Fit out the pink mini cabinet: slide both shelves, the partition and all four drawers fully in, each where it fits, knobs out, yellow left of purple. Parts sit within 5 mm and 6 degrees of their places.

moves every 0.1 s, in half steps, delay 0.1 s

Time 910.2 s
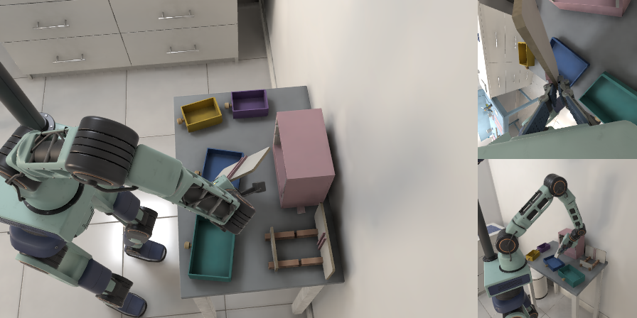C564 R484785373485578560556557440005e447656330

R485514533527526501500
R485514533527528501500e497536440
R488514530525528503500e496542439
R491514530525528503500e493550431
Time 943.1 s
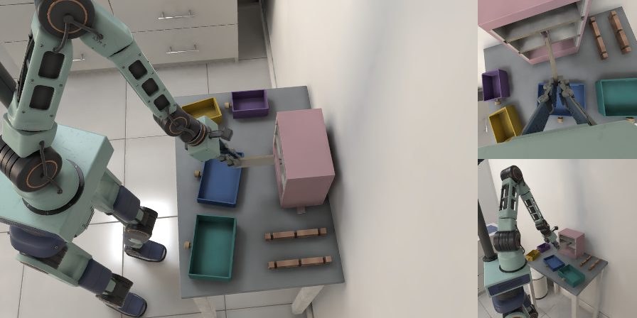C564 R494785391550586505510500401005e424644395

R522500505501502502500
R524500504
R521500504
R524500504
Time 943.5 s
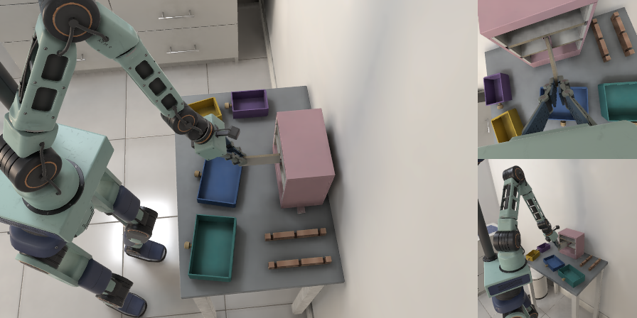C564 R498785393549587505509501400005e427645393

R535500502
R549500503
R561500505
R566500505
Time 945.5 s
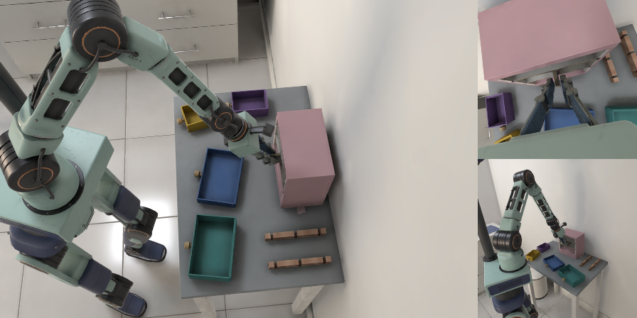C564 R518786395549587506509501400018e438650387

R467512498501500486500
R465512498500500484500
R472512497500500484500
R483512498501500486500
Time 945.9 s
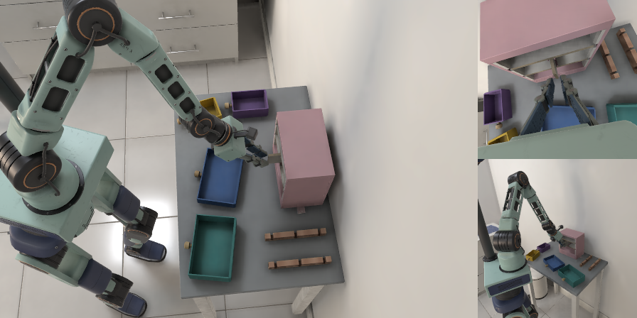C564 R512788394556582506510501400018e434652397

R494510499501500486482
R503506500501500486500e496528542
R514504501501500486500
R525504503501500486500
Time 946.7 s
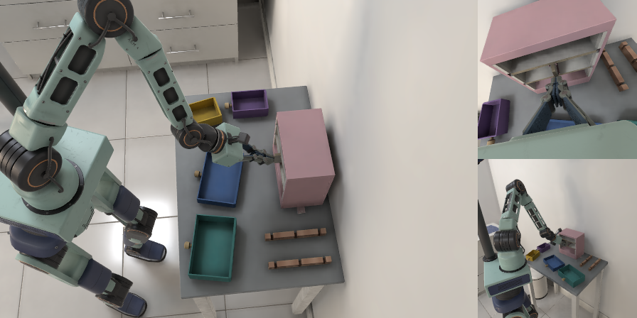C564 R517791395573568508510501401000e435663411

R524500501
R516500500
R508500501
hold
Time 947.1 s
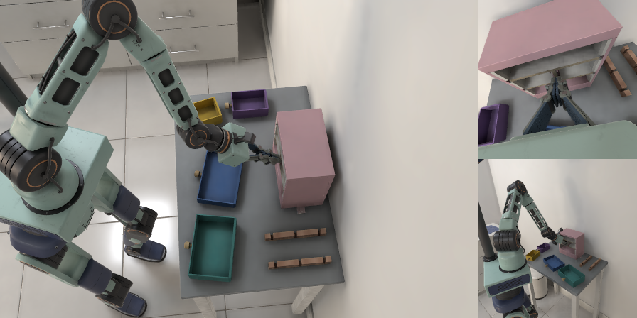C564 R520791395573568508510501401000e436665411

R501500502502500499538
R490500500
R477500498
R466502497
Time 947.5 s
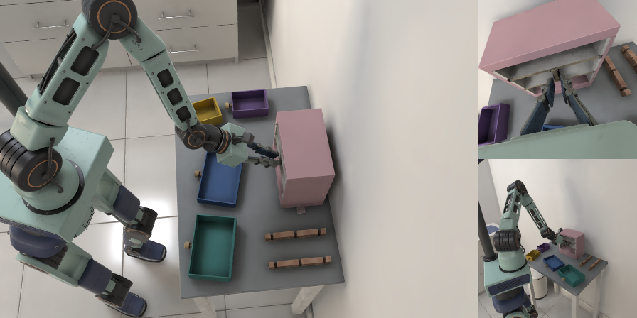C564 R520790395574567508510501401016e436665411

R469500497
hold
hold
hold
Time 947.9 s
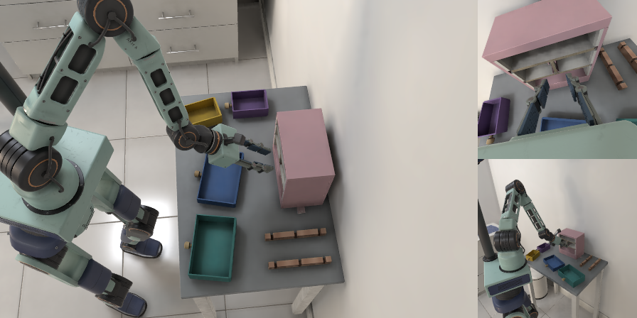C564 R514790394574567508510501401044e434664412

B497501500
B487505500
R498500501 B473511500
B460517500
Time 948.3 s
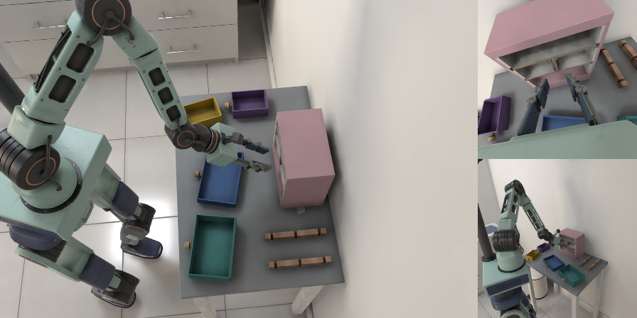C564 R512791396573567509510502401044e432664414

B452520500
B447522500
B446522500
B450520500
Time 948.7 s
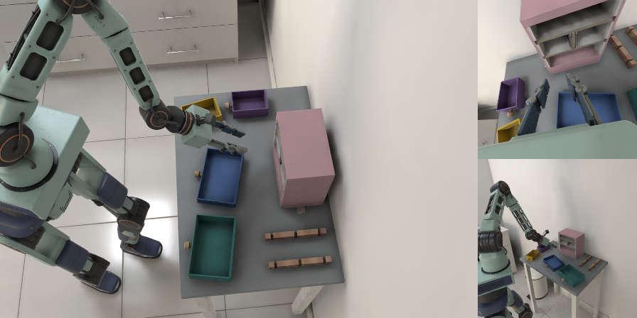C564 R493791411574567508510501401044e416664427

B457517500
B469513500
B484507500
hold
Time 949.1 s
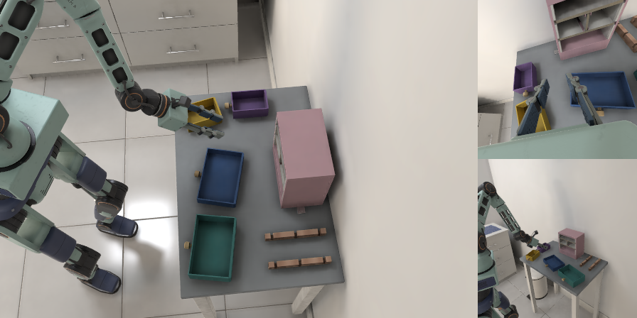C564 R479790423574567508510501401044e399664440

hold
hold
hold
hold
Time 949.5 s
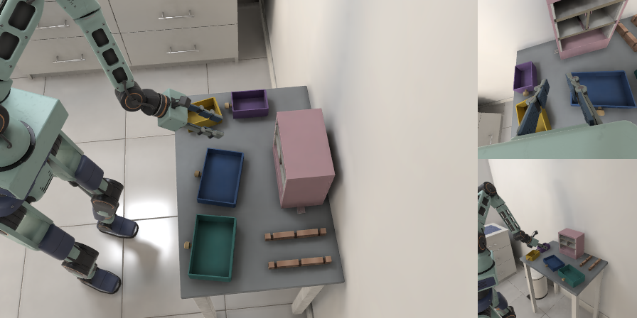C564 R479791422574567508510501401044e398664440

hold
R488486505
R472474510
R446478519498494504500
R426492527496488508500
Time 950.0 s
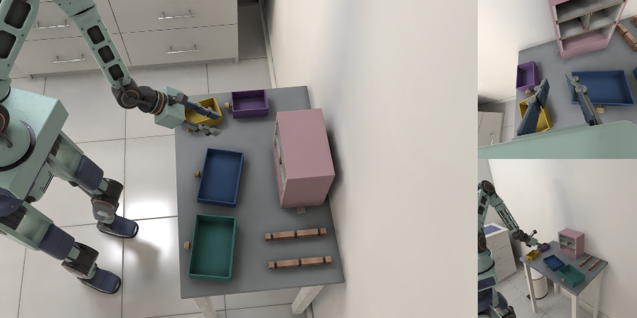C564 R476788424574567508510501401044e395661440

R417506532496486511500
R413518535496486511500e465488514
R416530540498486510500e469504523
R422540543499484511500e479514528
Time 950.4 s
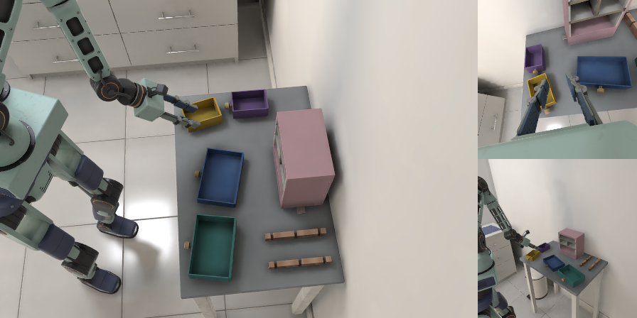C564 R459788430568572513520500402044e387656441

R431548541497482513500
R441552538497484513500
R455550524498490507500
R471540508500496503500
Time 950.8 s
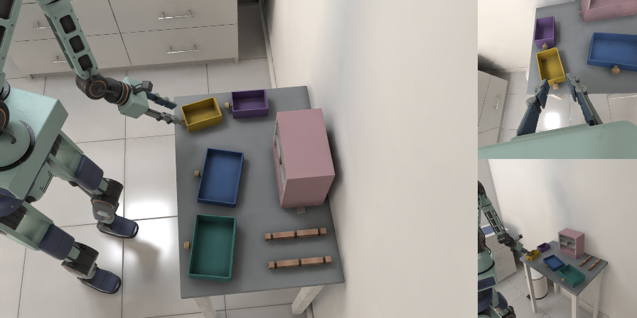C564 R443798439559578519531500405044e384660447

R483524501
R494508499
hold
hold
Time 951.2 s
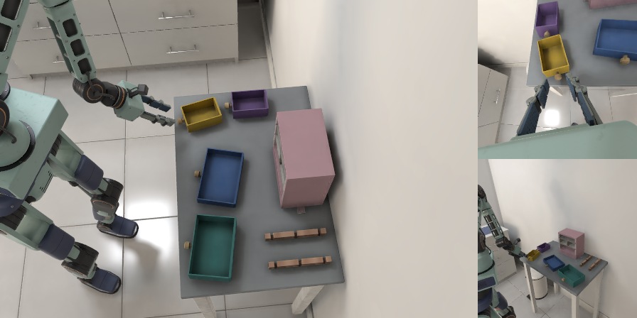C564 R439804440558579520533500406044e384666452

hold
hold
R502500499
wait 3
R508518504
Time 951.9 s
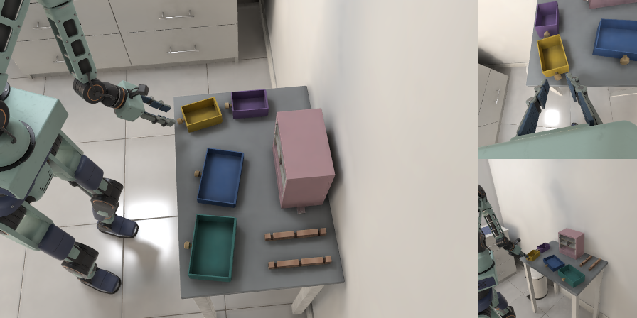C564 R439804440558579520533500406044e385666451

R515536509501498502500
R518542509
R515538506e518540516
R512534505e513538515
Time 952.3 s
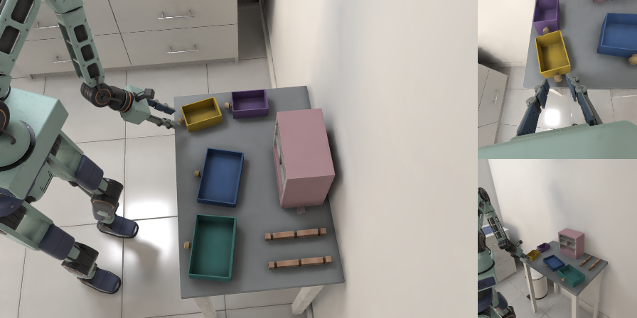C564 R442811441557579521534501406044e389672453

R512528505e512530511
R510522502
R507518502
R504510502
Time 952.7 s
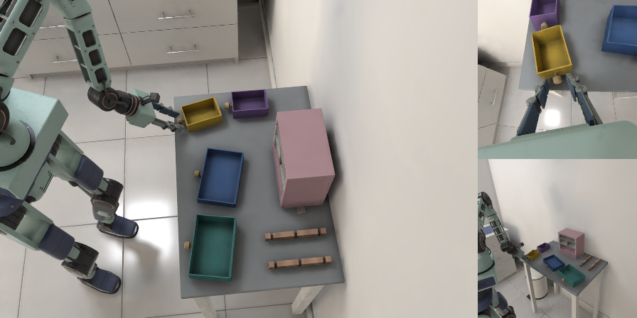C564 R444816442557579521534501406044e392679456

hold
R500500500
R500500500500500500468
hold
hold
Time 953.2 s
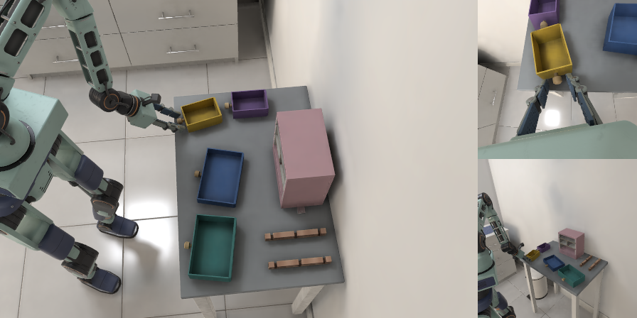C564 R445818442557579521534501406042e392680456

hold
hold
hold
R500500500500500500492
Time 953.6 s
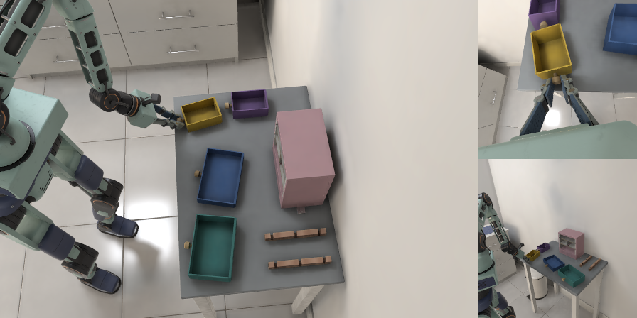C564 R445818442557579521534501406019e392680456

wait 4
R500482497500502500500
R504462492500504500500
R518446475500508500500
R533442455500510500500
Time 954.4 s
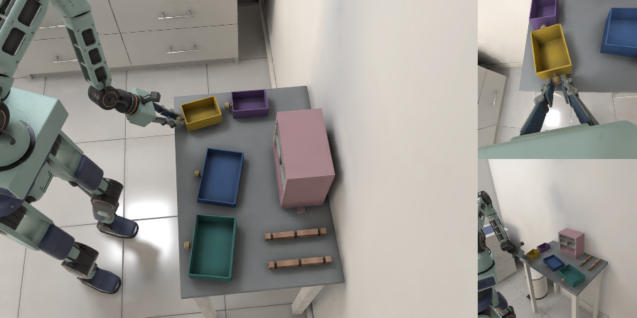C564 R445814442558579521532501405018e391676454

R546444436501512502500
R553450426500512500500e529452438
R559458423500510500500e530462442
R564460424497508500500
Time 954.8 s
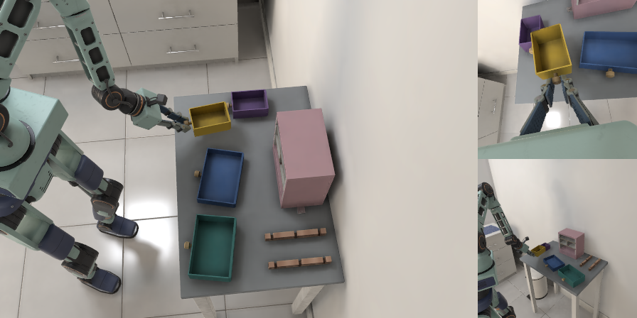C564 R454802429559579516524501403018e396663442

R566464426499510498500
R567468427499510498500
R572470433499510498500
R576474441499512498500
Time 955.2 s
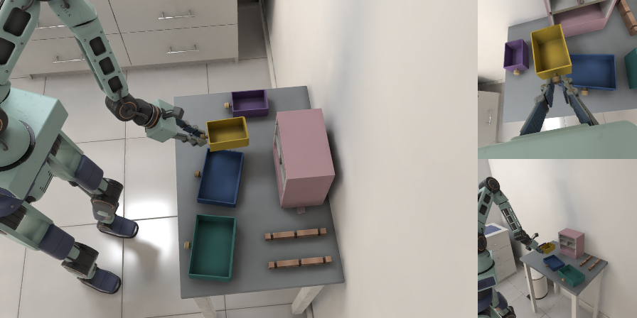C564 R469794413560579511518501402018e403657428

R566482461499510498500e517498470
R550490482499508498500e510504490
R526494494e506504501
R509498498e503502503
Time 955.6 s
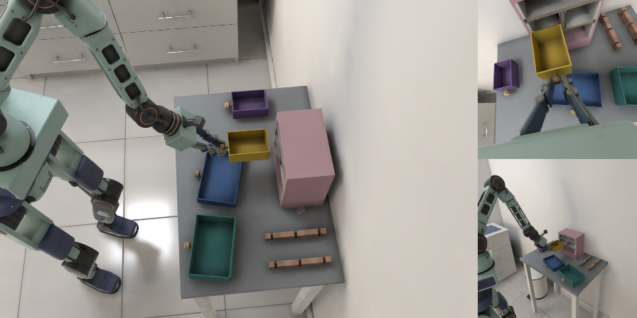C564 R482790404561579507511500401018e407655420

Re500502503
hold
R501500502
R510500502502498499500
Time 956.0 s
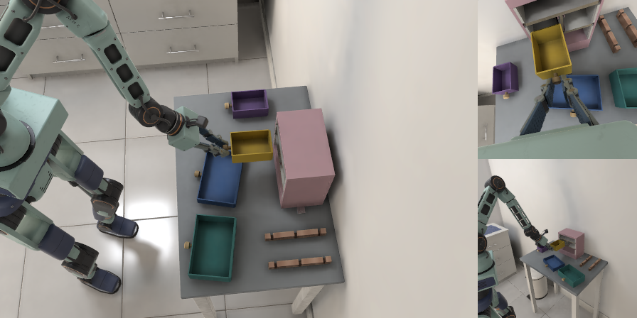C564 R484789403561579506510500400018e407656420

R517500504
R521500504503498500500
R521500504
R523500502
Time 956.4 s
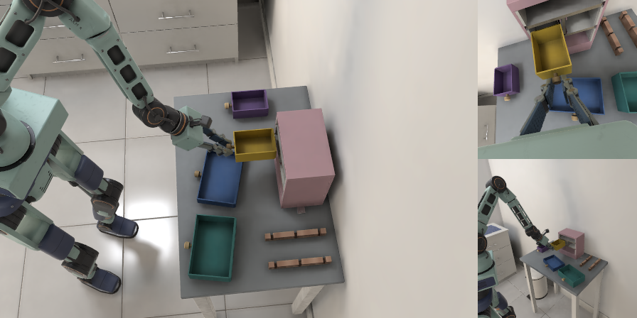C564 R487789404562578507511501401018e408656418

R523500502
R528500503
R535500505
R549500503
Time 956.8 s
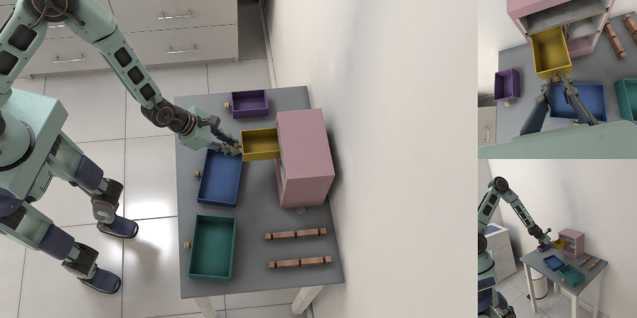C564 R492789405561579508511501401018e411657416

R563500505
R570500507e528520480
R568500507
R562500506
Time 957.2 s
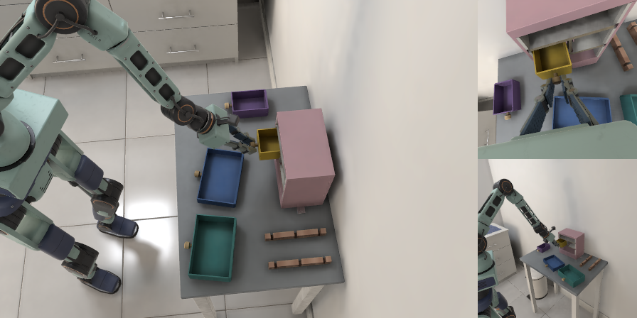C564 R505790406561579508511501401018e416661412

R553500505
R538498505
R525498503
R513500503
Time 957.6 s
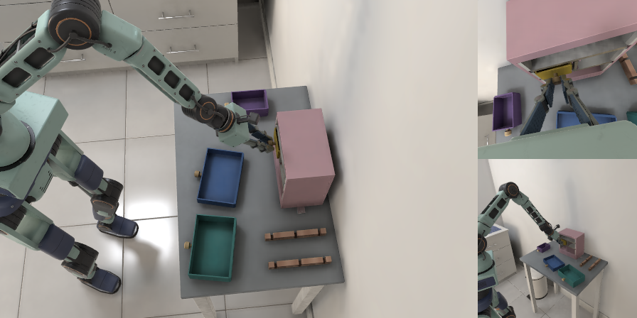C564 R516789407561579508511501401018e421664406

R507498499
hold
hold
R507498499500500497515
